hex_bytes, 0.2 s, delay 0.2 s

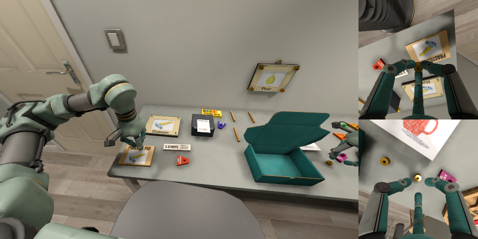R 688 465 271, 0 100 0, 100 0 -5, 34, tips 0 -25 146, 21 12 147, -21 13 146. L -167 401 293, 0 100 0, -100 0 -9, 14, tips 0 15 146, 14 -7 146, -13 -7 146. Base. Camera 524, 0 67 74, 100 0 0

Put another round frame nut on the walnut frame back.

8037F5878800800800C29800800800800800800800800800800800800800800800FFF800800800800800800800800800800800800
